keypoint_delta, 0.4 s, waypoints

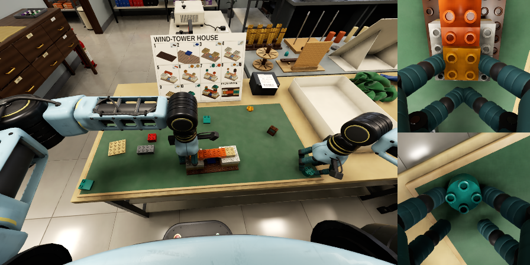R 399 503 215, 0 100 0, -94 0 34, 30, tips 18 -23 131, 19 23 131, -19 22 131, -19 -21 131. L -35 455 234, 0 100 5, 9 5 -99, 24, tips 18 18 130, 19 -22 131, -19 -5 130, -19 4 130. Base. Head -4 54. Camera 533, 0 81 59, 100 0 0

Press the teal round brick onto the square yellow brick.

R500500500496499502504499499t500499500i500499500m500492500r500508500 L501511501497500513499502484t500471485i498547465m500538465r500462465 B500501501
